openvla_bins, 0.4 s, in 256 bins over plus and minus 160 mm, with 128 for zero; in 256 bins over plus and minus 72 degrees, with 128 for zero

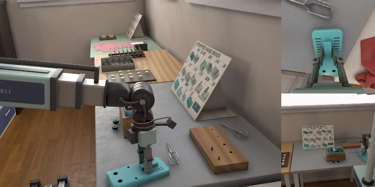R 15 221 881, 5 93 36, 41 31 -86, 27. Base. Camera 562, -5 -93 -36

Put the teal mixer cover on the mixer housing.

128 124 127 128 129 128 34 128 128 128
